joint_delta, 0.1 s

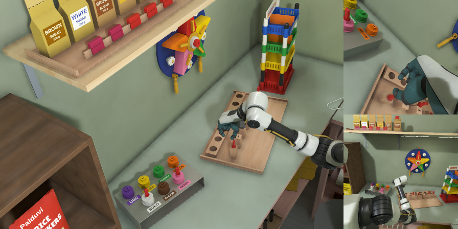R joints 23 35 107 27 -88 16, 521 -402 153, 3 -2 -100, 99 -15 3, 12, tips 15 28 124, 15 66 125, 7 43 74, -10 40 66, -21 39 60. Torso joints 355. Base. Camera 228 701 1250, 33 -69 -65, -93 -35 -10

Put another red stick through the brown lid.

R433593505598582507499t500500500i500499500m500500500r500500500l500500500 B500500500
